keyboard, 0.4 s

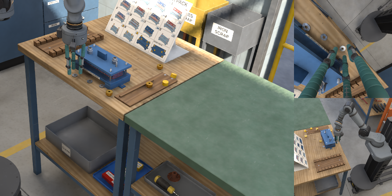R -220 921 1510, 0 100 0, -68 0 -73, 38. Base. Camera 1812, 6 57 82, 100 -10 0

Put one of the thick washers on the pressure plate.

> d1 f3 s1
